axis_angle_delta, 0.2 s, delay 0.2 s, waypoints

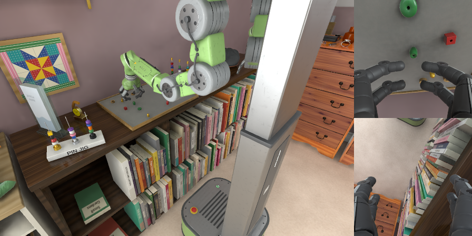R 252 -525 85, 0 -1 -100, 91 41 0, 126, tips 18 -74 147, 18 74 147, -18 74 147, -18 -74 147. L 592 177 50, 36 -10 -93, 26 96 0, 25, tips 18 20 131, 18 -21 130, -18 -20 130, -18 21 131. Base. Camera -303 665 549, 61 -57 -55, -69 -72 -3

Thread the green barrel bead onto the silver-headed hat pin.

right position: 0.0 0.0 0.0
left position: -0.1 0.1 -1.2; rotation: 0.48 -0.57 0.66 0.6; gripper: 2.5; index: 0.0 0.0 0.1; middle: 0.0 0.0 -0.1; ring: 0.0 0.0 -0.1
